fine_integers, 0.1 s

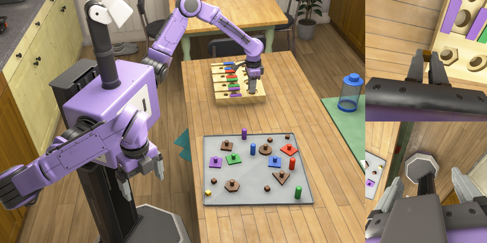R 375 -330 340, 0 0 -100, -41 -91 0, 94. L 391 546 98, 0 -1 -100, -51 86 -1, 16. Base. Camera 824 -863 1082, -39 68 -62, 89 45 -8
37546,-32983,34037,30724,-6547,-17,9400,39146,54635,9833,8334,-30253,131,1565,0,0,0

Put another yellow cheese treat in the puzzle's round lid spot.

37539,-32984,34033,30719,-6544,-15,9400,36328,61495,9778,7805,-30373,-22,1268,0,0,1
